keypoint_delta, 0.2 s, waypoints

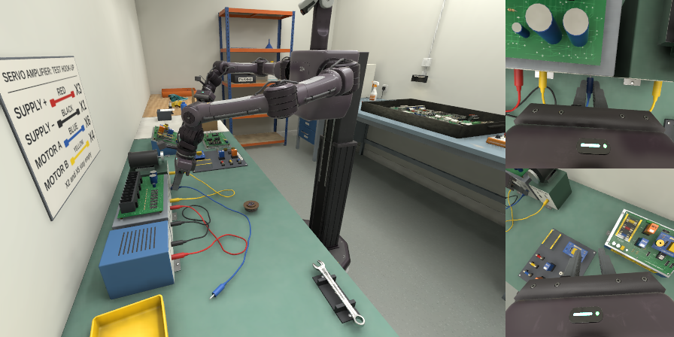R -296 278 1295, -41 74 -53, -79 0 61, 32. L -285 444 791, -36 93 -11, -31 -1 95, 12. Base. Camera 505, 0 43 91, 100 0 0

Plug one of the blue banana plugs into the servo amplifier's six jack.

R498501499501500501501500501 L488500496501499487494499509 B500500500
